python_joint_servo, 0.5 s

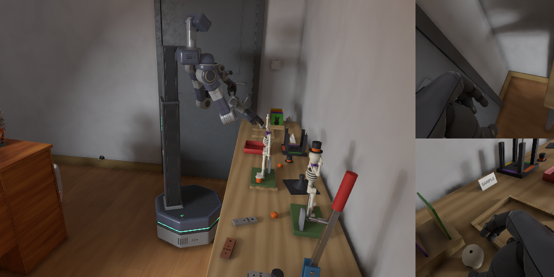R joints -12 32 -55 72 -29 -103 155, 521 -15 46, 69 8 -72, 12 -99 0, 56, tips 15 12 124, 24 82 125, 6 82 125, -10 40 66, -21 39 60. L joints 35 25 -2 117 14 -109 4, 426 359 176, 1 -19 -98, -91 -42 7, 18, tips 14 -24 124, 15 -70 126, 6 -43 74, -10 -40 66, -21 -39 60. Torso joints 600. Base. Camera -284 -1842 648, 21 91 -35, 98 -22 1
right.servo_j([-0.216, 0.554, -0.966, 1.262, -0.504, -1.791, 2.712])
right.gripper.move(0.056)
right.move_thumb(0.015, 0.012, 0.124)
right.move_index(0.024, 0.082, 0.125)
right.move_middle(0.006, 0.082, 0.125)
right.move_ring(-0.010, 0.040, 0.066)
right.move_little(-0.021, 0.039, 0.060)
left.servo_j([0.612, 0.429, -0.038, 2.040, 0.243, -1.897, 0.068])
left.gripper.move(0.018)
left.move_thumb(0.014, -0.024, 0.124)
left.move_index(0.015, -0.070, 0.126)
left.move_middle(0.006, -0.043, 0.074)
left.move_ring(-0.010, -0.040, 0.066)
left.move_little(-0.021, -0.039, 0.060)
torso.move(0.600)
base.move(0.000, 0.000, 0.000)

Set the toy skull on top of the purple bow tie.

right.servo_j([-0.308, 0.621, -0.906, 1.084, -0.453, -1.769, 2.806])
right.move_index(0.023, 0.082, 0.125)
right.move_middle(0.007, 0.082, 0.125)
right.move_little(-0.021, 0.039, 0.059)
left.servo_j([0.612, 0.429, -0.037, 2.041, 0.244, -1.898, 0.068])
left.move_thumb(0.015, -0.024, 0.124)
left.move_index(0.015, -0.070, 0.125)
